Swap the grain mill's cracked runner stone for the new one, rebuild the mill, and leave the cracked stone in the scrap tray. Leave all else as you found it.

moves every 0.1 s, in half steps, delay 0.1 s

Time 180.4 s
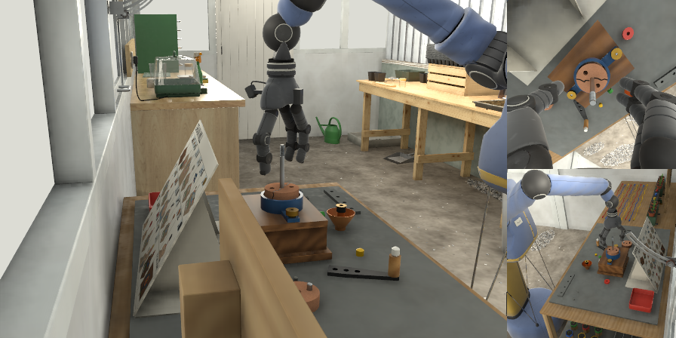C517 R515578514500600501557499582096t500440677i515558678m485558678e551454611

R504548500e479534498
R503520499e489518500
R503504499
hold
hold
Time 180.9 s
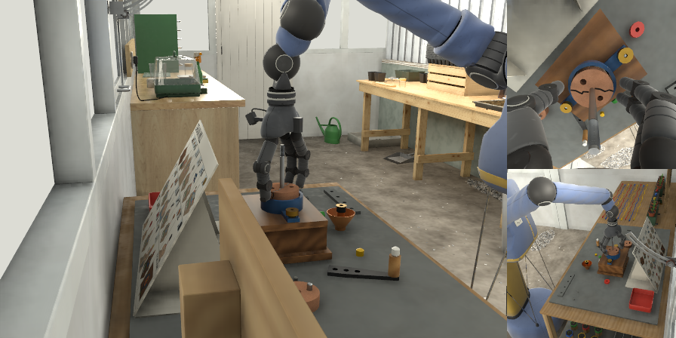C517 R515587514500600500557500582096t500440677i515558678m485558678e549458610

hold
R503498499
Rt500517500i500488500m500488500
Rt500511502i500494502m500494502
Rt500510502i500494502m500495502
Rt500508502i500495502m500495502
Rt500510501i500493501m500493501
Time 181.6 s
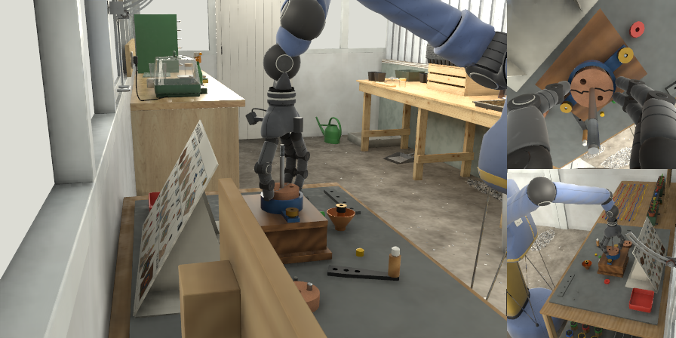C517 R515587514500600500557500582078t500452678i515551680m485551679e549458610

Rt500511500i500492501m500493501
Rt500513500i500492501m500493501
Ri500492501
Ri500491500m500492501
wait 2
R504484500m500492500
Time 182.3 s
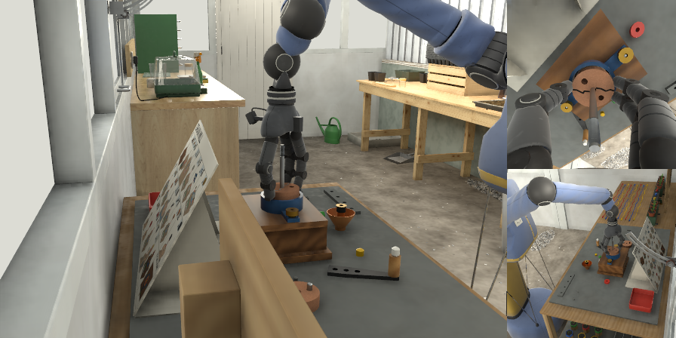C517 R515587514500600500557500582069t500456680i515546682m485547682e549457610

R503464499
R503442499
R504426500
R504420500e522464504
R503422499e523464501
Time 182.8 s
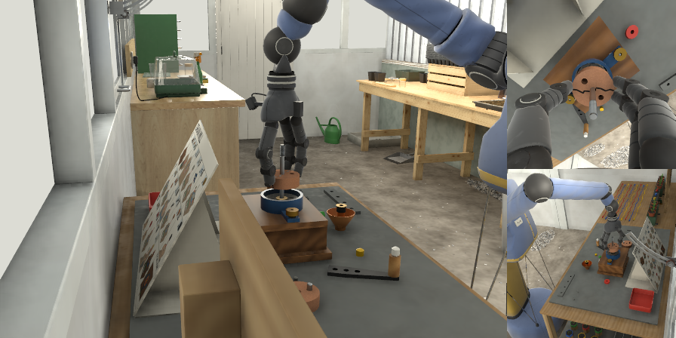C517 R515575514500600500557500582069t500456681i515546682m485547682e553450612

R503422499e524466499
R503422499e524468499
R501422503501504498500e523468501
R499424513501508498500e522470509
R488432542500516500500e520476532
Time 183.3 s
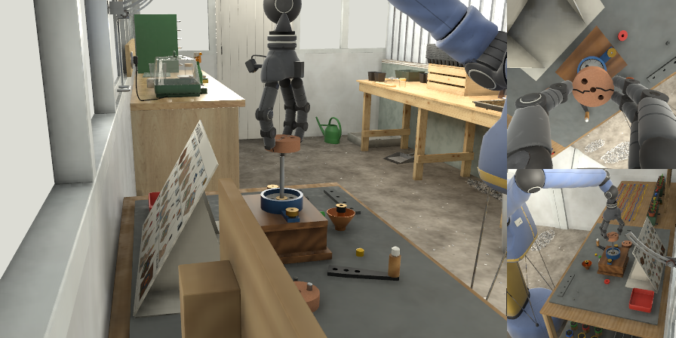C517 R515555514500600500559500581068t500456681i515546682m485547682e560441614

R475442574502522501500
R467462599502530501500
R464480608500536500500
R458498610501540498500e499518579
R455508607503544499500e499522568
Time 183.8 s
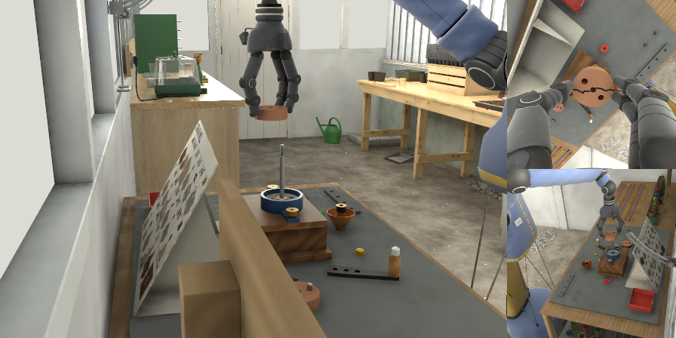C517 R507545538500600499578501563068t500456681i515546682m485547682e563440634

R449518600502546501500e493530562
R443528596502548501500e487538555
R433538587502548501500e480542539
R426548574502550501500e472548521
R418556556502550501500e464554503
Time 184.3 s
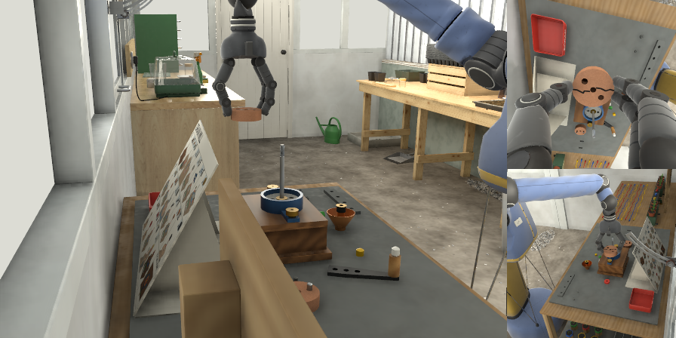C517 R490553564501600499597500524068t500456681i515546682m485547682e560450648

R413560541502550501500e458556486
R408564526504548501500e454560469
R407566513503548503500e450564457
R408570500501546503500e450568446
R410572494501542503500e452572438
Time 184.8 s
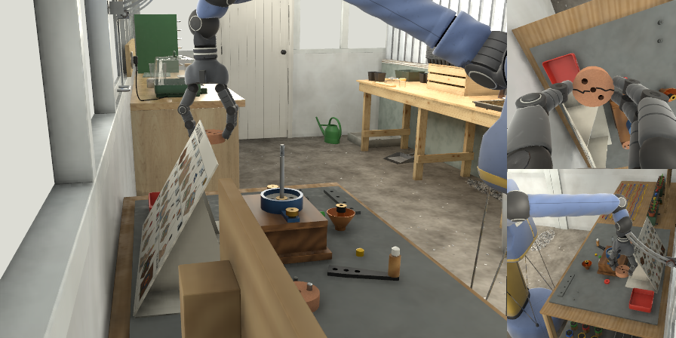C517 R466571572501600500598499478068t500456681i515546682m485547682e548465639

R412578489501538503500e452580431
R420582484500534504500e454580430
R440584483500528504500
R460578486500522504500
R480560490500512504500
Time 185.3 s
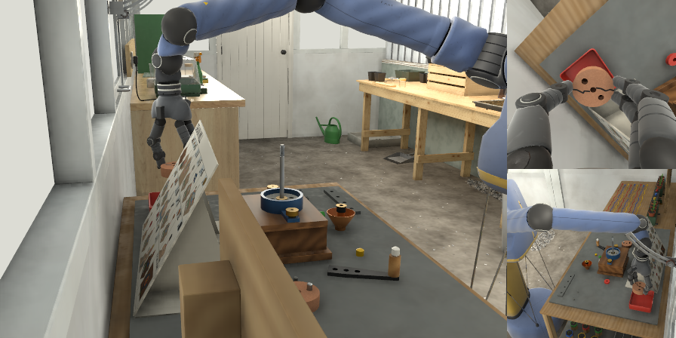C517 R445593570501600500586499449068t500456681i515546682m485547682e538483624

R496538494501504503500
R504516495
hold
R503496497499500502500
hold
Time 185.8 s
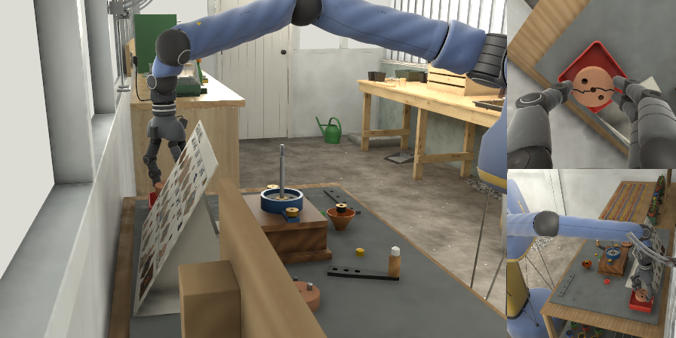C517 R443601569500600501584500446068t500456681i515546682m485547682e537487624

R503498499
R501506498
R499518497
R499530497499498502500
R501536498
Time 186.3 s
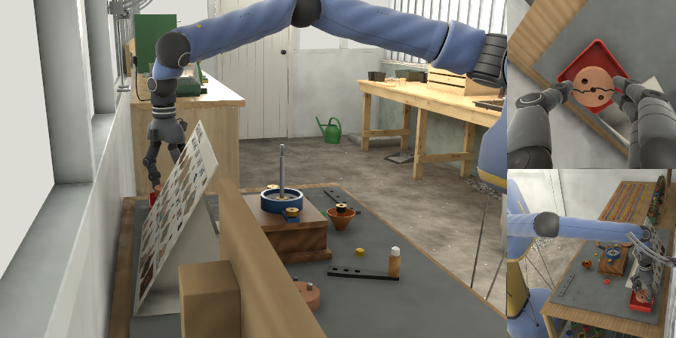C517 R443605569500600500584500446068t500456681i515546682m485547682e536490624

R503534499e487548499
R503526497
R504520500
R504512500500500500500
R503504499
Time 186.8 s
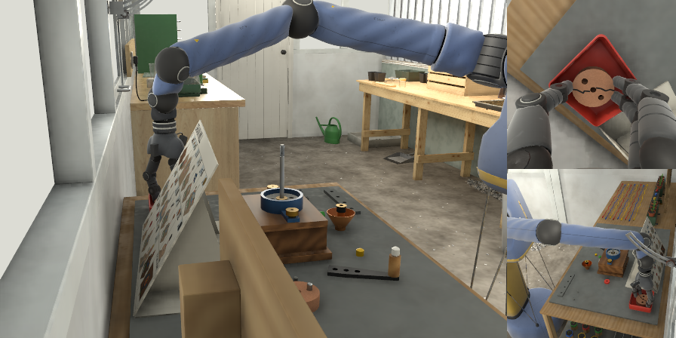C517 R442614569500600500584500446068t500456681i515546682m485547682e534497625

hold
R503498499
hold
R503500499t500509499i500494500m500494500
Rt500503500i500498500m500498500
R503502499t500499500i500501500m500501500
R503500499t500498500i500502500m500502500
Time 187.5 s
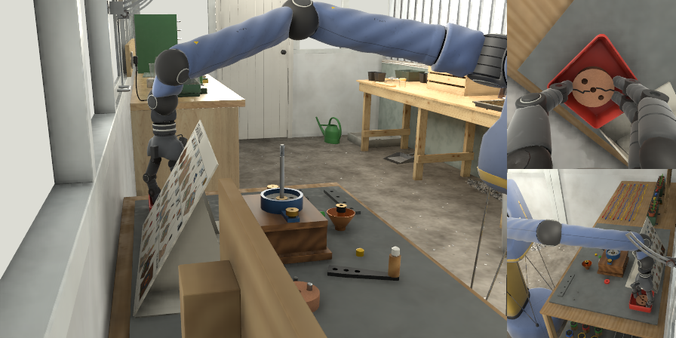C517 R442614569500600500584500446070t500455681i515547682m485548682e534497625

Rt500497500i500503500m500503500
R504492500t500496500i500504500m500504500
R504486500
R503474499t500496499i500503499m500502499
R503458499t500496497i500502497m500501497
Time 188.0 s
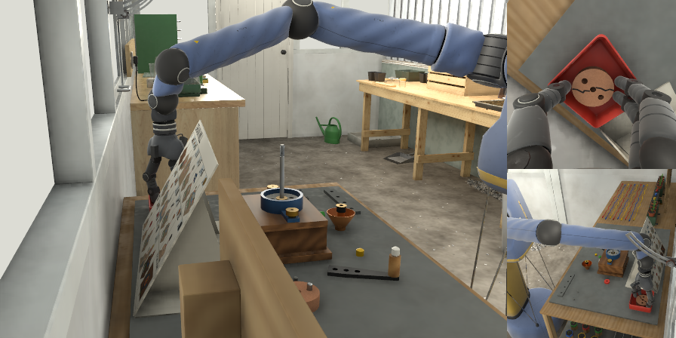C517 R442612569500600500584500446079t500450680i515551681m485552682e535496625

R504432500i500501497m500500497
R512412503500502500500t500498497
R536408517500504500500
R562412529500506500500t500499499m500500499
R582418532501510498500e533448575
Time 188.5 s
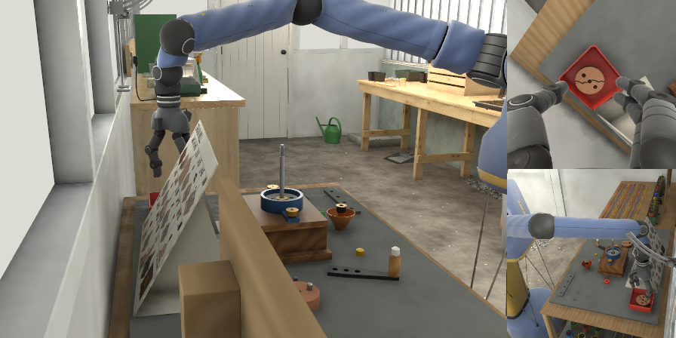C517 R449592572499600500583501444082t500447677i515552679m485552679e540484635

R593420522501510498500
R595418503501510498500
R594414486500512496500e531454536
R588416464500512496500e532432502
R581420442501512496500e534416473
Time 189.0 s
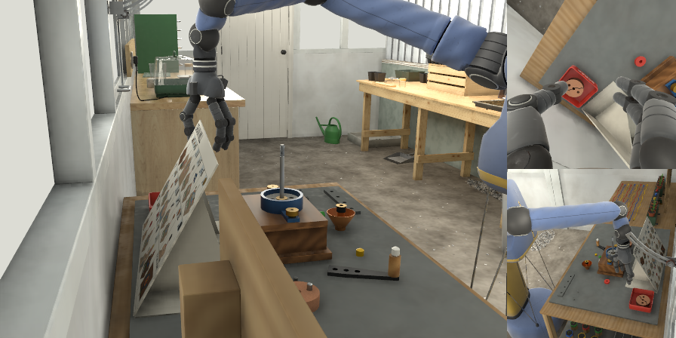C517 R473571572499600499577501436083t500447677i515552679m485552678e550468650

R575426424501514496500e524428456
R569436413501514498500e513450451
R562450402499514497500e512450436
R557462394499516497500e508460426
R554472386501516498500e496480423
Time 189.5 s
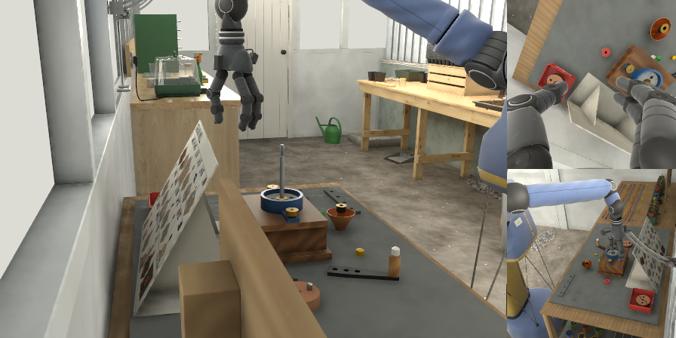C517 R490556549499600500567500426083t500447677i515552679m485552678e556451636

R550484384501514498500e486498421
R546496383498514499500e483506418
R542508383498516499500e484512416
R540516383498516499500e481518413
R540522383498514499500e482524411
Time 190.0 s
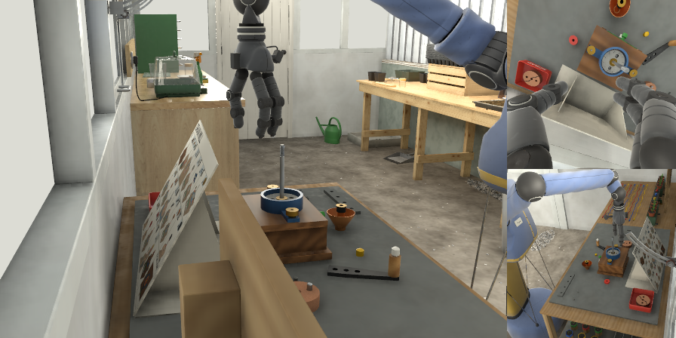C517 R501556517500600500556500417083t500447677i515552679m485552678e553451614

R537532385500514500500e482530409
R536540387500514500500e483538407
R533546388497514501500e485542408
R532552392497514501500e487546409
R530558396497514501500e489550409
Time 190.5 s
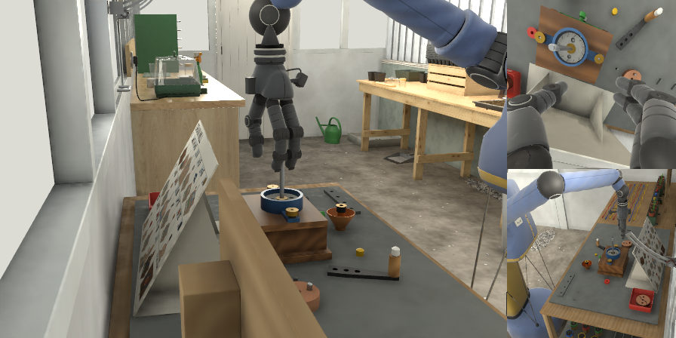C517 R510568487500600501544500410083t500447677i515552679m485552678e550459588

R532564399499512502500
R530570402499512502500
R529574406497512501500
R526582412497510501500
R524586419499508502500e503568417
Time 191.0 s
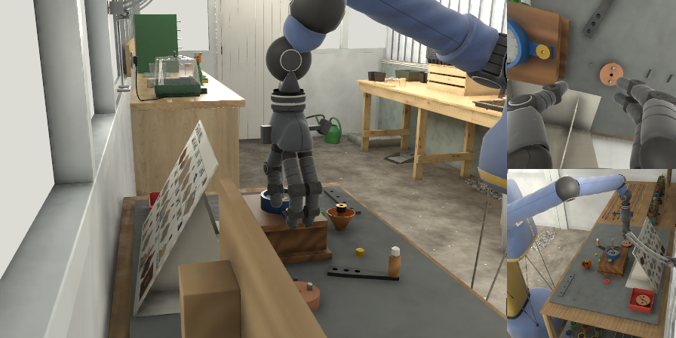C517 R517588462500600500534500406083t500447677i515552679m485552678e548475564

R519588435499508502500e504562431
R515582452
R509566478497502501500
R502546494
R499520502
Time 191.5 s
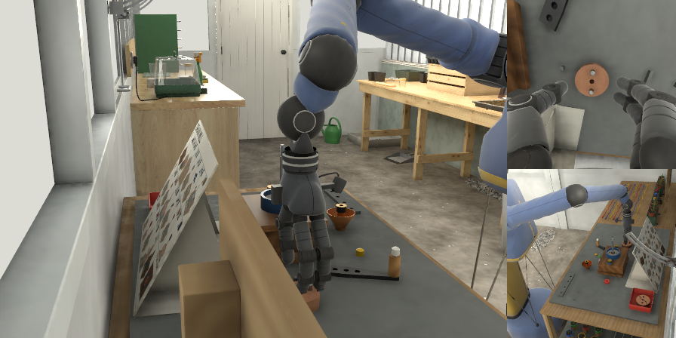C517 R520607451500600500530500405083t500447677i515552679m485552678e548488552

hold
hold
hold
R502514501
R502530501500498500500
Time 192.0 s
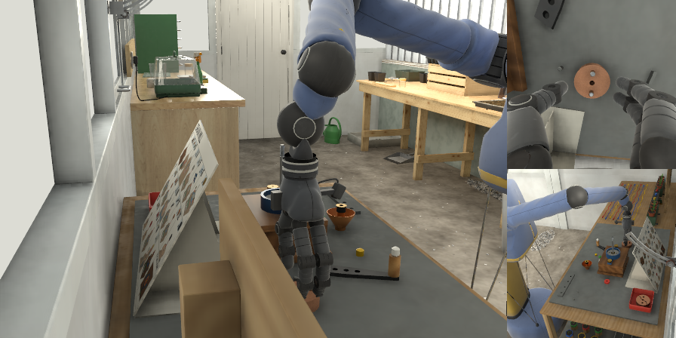C517 R520609451500600500530500405083t500447677i515552679m485552678e548489553

R503536499
R503530499
R504518500
hold
R503496499
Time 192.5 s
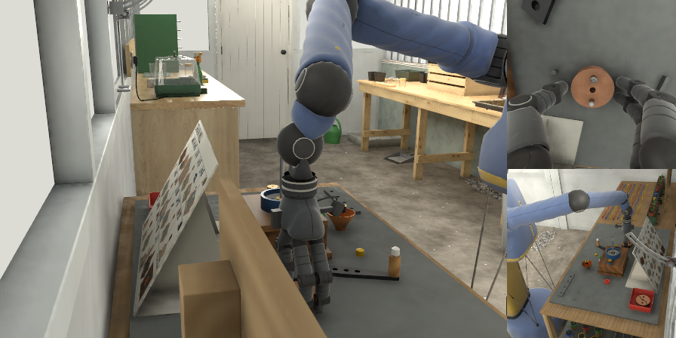C517 R520616451500600500531500405083t500447677i515552679m485552678e547493552

hold
Rt500511500i500488500m500489500
Rt500511501i500492501m500492501
Rt500508502i500495502m500495502
Rt500506503i500495502m500495502
Rt500505503i500495502m500495502
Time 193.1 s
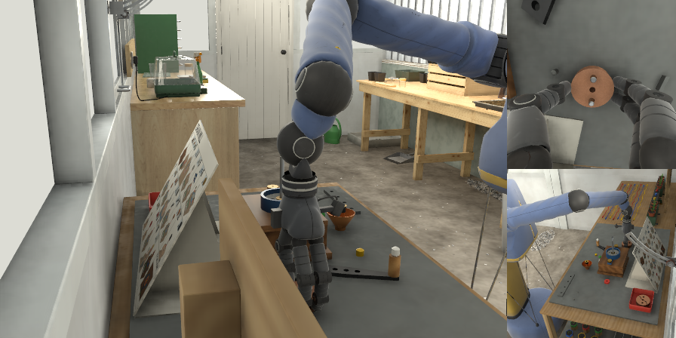C517 R520616451500600500531500405071t500454678i515547680m485547680e547493552

Rt500506502i500495502m500495502
Rt500510501i500493502m500494502
Ri500493501m500493501
hold
hold
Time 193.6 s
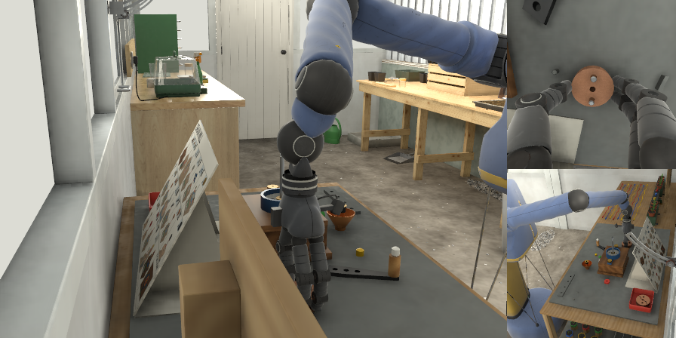C517 R520615451500600500531500405069t500455681i515546683m485546683e547493552

R503486499
R502464501
R501430513e507456514
R501402530
R500388549500502500500
R497392561500504500500
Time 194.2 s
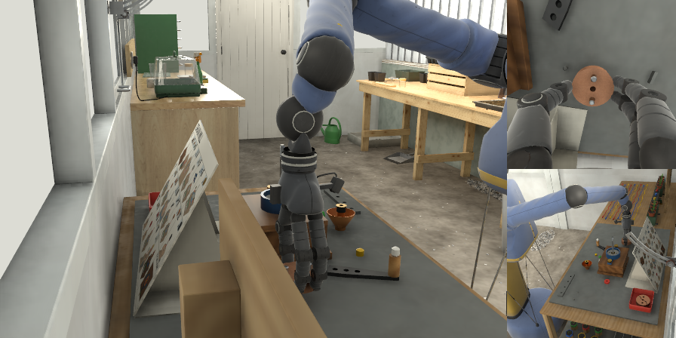C517 R520600455500600499531500405069t500455682i515546683m485547683e547481561

R496396569502504501500e502436565
R497398574503504499500e506436567
R497396574503504499500e507440569
R496398576501506498500e508446572
R497400578e512446572
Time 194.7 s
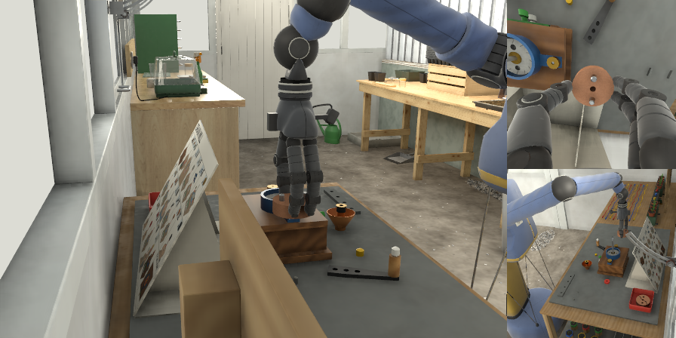C517 R518573475499600499527500404069t500455682i515546683m485546683e548463582

R495402582503504499500e515450571
R495404584503504499500e517452571
R495412588503504499500e523450573
R496430597503504499500e536436577
R495454599503504499500e546428574
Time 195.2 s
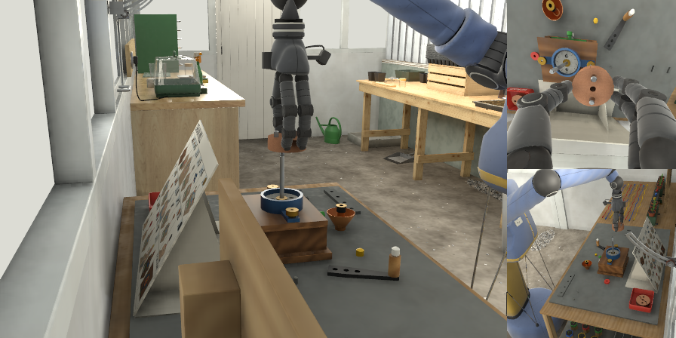C517 R517550498499600499523499403069t500455682i515546683m485546683e555448604

R496490587e529460563
R496524563e500502549
R498540533e485522526
R501534509500502500500e486520509
R505518498e492512499
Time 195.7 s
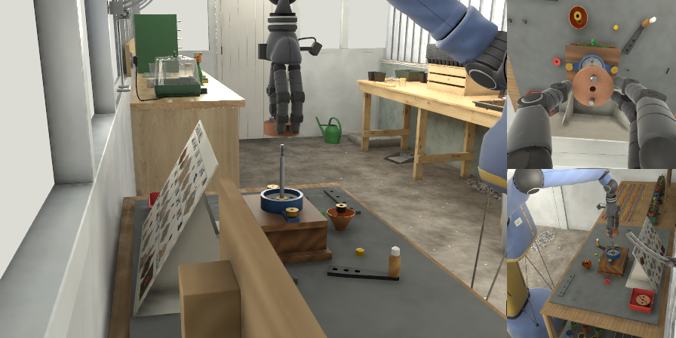C517 R515553515500600500522500402069t500455682i515546683m485546683e557445616

hold
hold
hold
hold
R503500499
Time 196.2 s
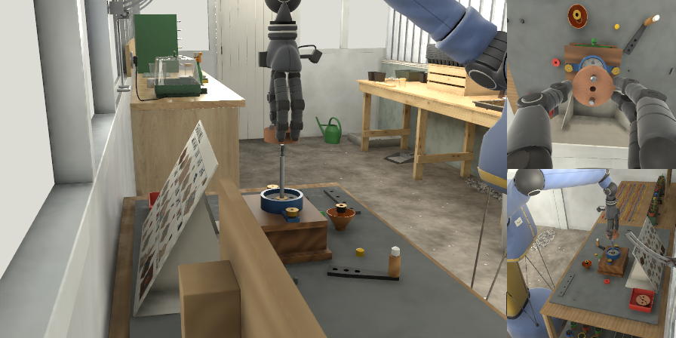C517 R515554515500600500521500402069t500455682i515546683m485546683e557445616

R505502498
R507504498
R505504498
R503506499
R503506499
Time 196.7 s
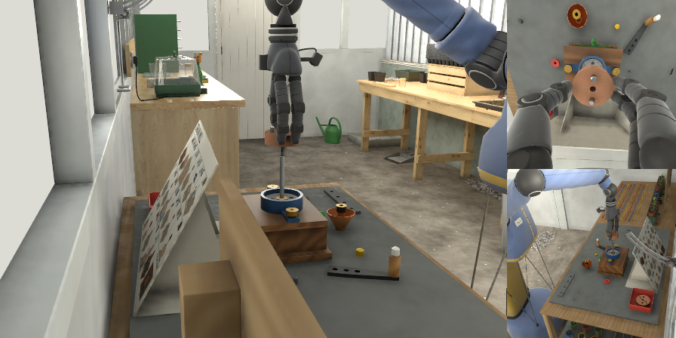C517 R516556515500600500521500402069t500455682i515546683m485546683e556446616

R504504500
R504504500
R503504499
R503504499
hold
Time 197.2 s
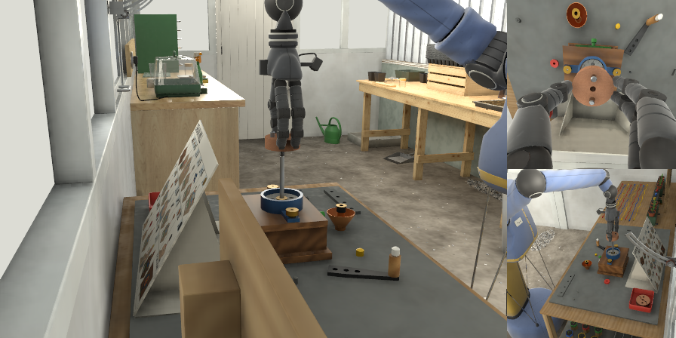C517 R516559515500600500521500402069t500455682i515546683m485546683e555448616

hold
hold
hold
R503502499
R503510499
R503524499
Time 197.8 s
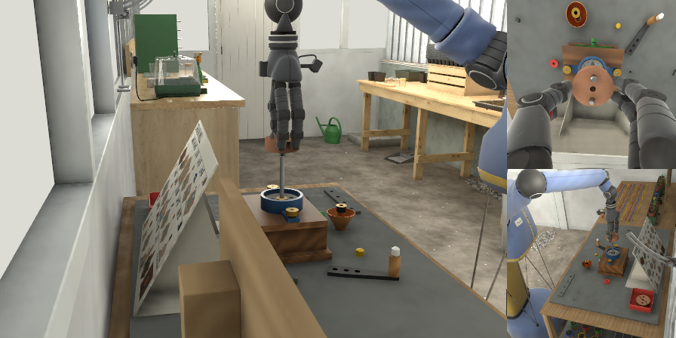C517 R516560515500600500521500402069t500455682i515546683m485546683e554449616

R503536499
R503550499e481528493
R503560499e480532492
R504562500e477538493
R504562500e476540495
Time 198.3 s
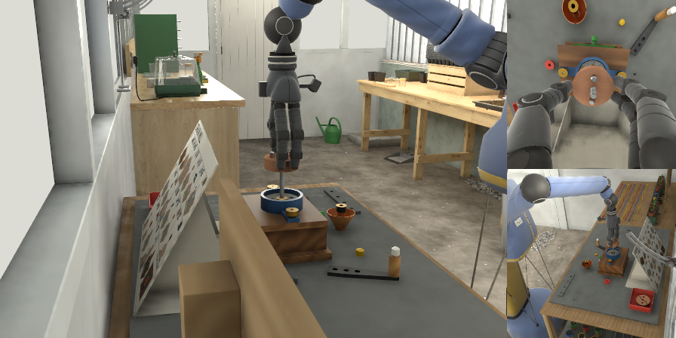C517 R516573515500600500521500402069t500455682i515546683m485547683e550456615

R503552499e479534494
R503542499e483530495
R504528500e488524497
R504520500e491518496
R503508499
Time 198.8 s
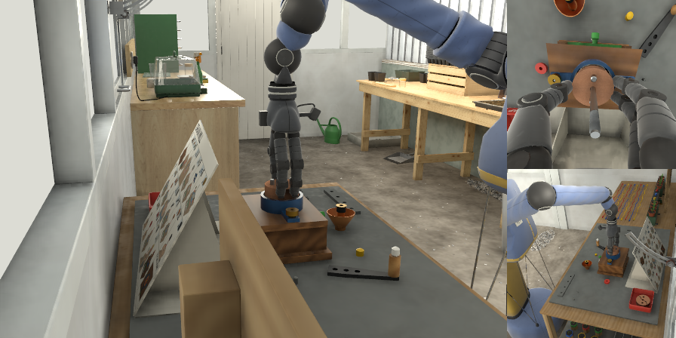C517 R516586515500600500521500402069t500455682i515546683m485547683e546462614

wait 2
R503500499t500507500i500494500m500494500
Rt500502500i500498500m500498500
Rt500499500i500501500m500501500
R503498499t500498500i500502500m500502500
R503496499t500497500i500504500m500504500
R503490499t500490496i500517495m500514495
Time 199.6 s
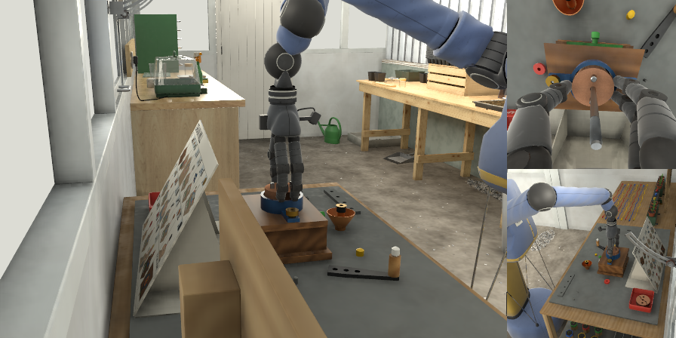C517 R516587515500600500521500402073t500453682i515548683m485549683e546462614

R503476499t500496495i500510496m500508496
R503458499t500505495i500502496m500500496
R503428499t500497498i500503498m500502498
R503404499t500497499i500498499m500497499e528454500
R503390497i500501500m500500499e533444498
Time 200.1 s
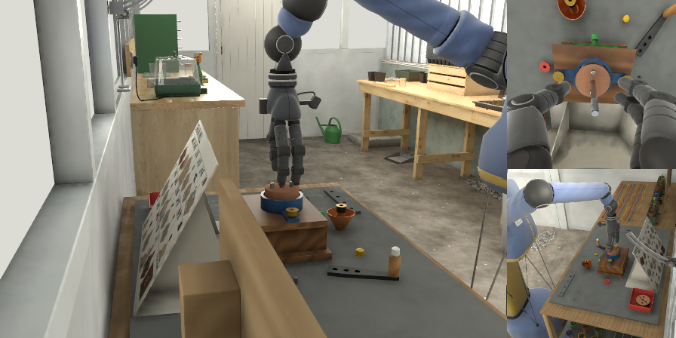C517 R515573515500600499521499402086t500448677i515558678m485555678e550455616

R506394496i500494500m500497500e532450495
R517414485501502498500i500495500e524462488
R531438471503506499500
R550472449502510501500
R570508431502514501500
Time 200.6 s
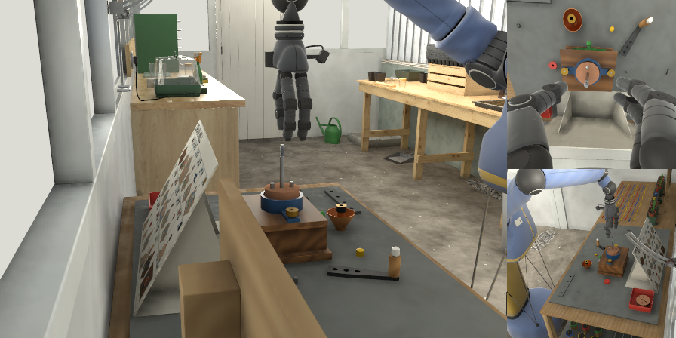C517 R522553509500600500517500402084t500446676i515553678m485553678e557445612

R576542427500516500500e483526444
R573566430500518500500e477538444
R568580437498520499500e471550443
R566586438498522499500e469556443
R564588441498522499500e470560439
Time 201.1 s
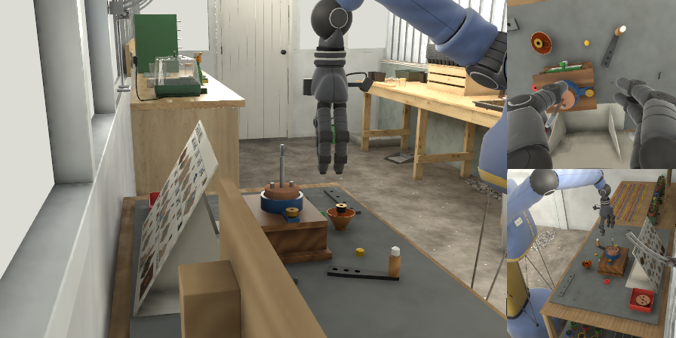C517 R540571491499600500499500400084t500446676i515552678m485553678e551454596

R561590443498520499500e473564438
R560594446498518499500e476566437
R553598452500518500500e478570437
R541594462500514500500e478570448
R528588472497510501500e481564462
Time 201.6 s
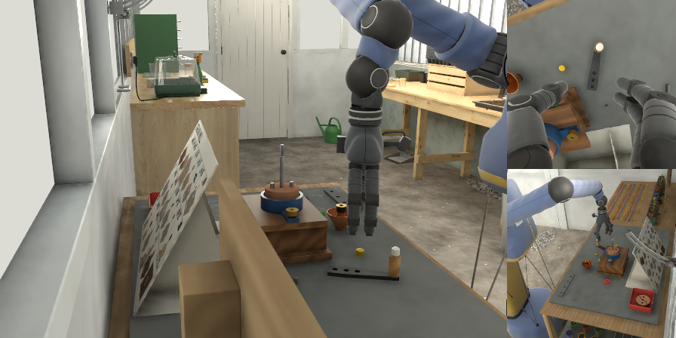C517 R554597477500600501483501402084t500446676i515552678m485553678e546470578

R516566487e485548479
R508544497e488534491
R502520501
R500504500500500500500
R501496498
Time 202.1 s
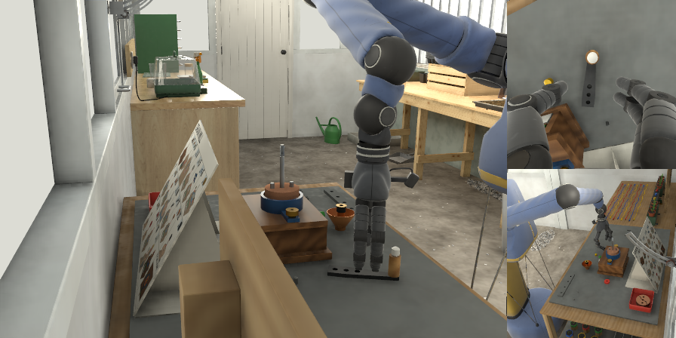C517 R555608476500600500480500402084t500446676i515552678m485553678e544477575

hold
R503498499t500504500i500496500m500496500
R503500499t500505500i500495500m500495500
R503502499t500505500m500495500
R503504499t500505497i500495497m500495498
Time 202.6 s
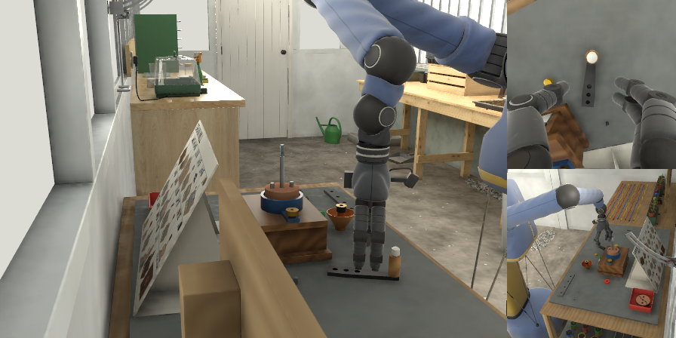C517 R556608476500600500480500402076t500451677i515548678m485549678e544478575

R503506499t500505495i500495495m500495496
R503510499500502500500t500505493i500494493m500494493
R503512499t500505493i500495493m500495493
R502516501t500505492i500496492m500496492
R503516499t500504494i500496493m500496493
